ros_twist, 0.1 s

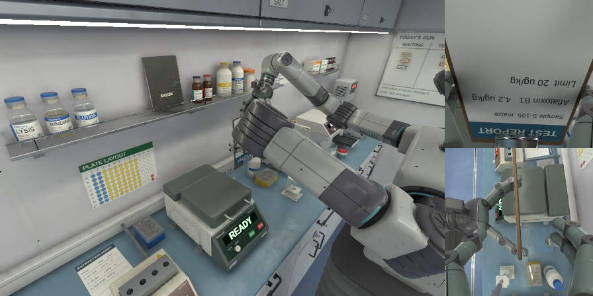R 605 -35 492, -4 50 -86, 100 0 -5, 92, tips 0 -55 146, 12 54 147, -12 54 147. L 609 15 401, 100 2 -9, 3 -100 4, 126, tips 0 90 136, 12 -88 138, -12 -88 138. Camera 80 691 811, 62 -63 -47, -71 -70 1

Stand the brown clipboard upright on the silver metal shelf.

right_twist: {linear: {x: 0.007, y: -0.030, z: 0.040}, angular: {x: 0.00, y: 0.00, z: 0.00}}
right_gripper: {position: 0.092}
right_thumb: {thumb_x: 0.000, thumb_y: 0.000, thumb_z: 0.000}
right_index: {index_x: 0.000, index_y: 0.000, index_z: 0.000}
right_middle: {middle_x: 0.000, middle_y: 0.000, middle_z: 0.000}
left_twist: {linear: {x: 0.000, y: 0.000, z: 0.000}, angular: {x: 0.00, y: 0.00, z: 0.00}}
left_gripper: {position: 0.126}
left_thumb: {thumb_x: 0.000, thumb_y: 0.000, thumb_z: 0.000}
left_index: {index_x: 0.000, index_y: 0.000, index_z: 0.000}
left_middle: {middle_x: 0.000, middle_y: 0.000, middle_z: 0.000}
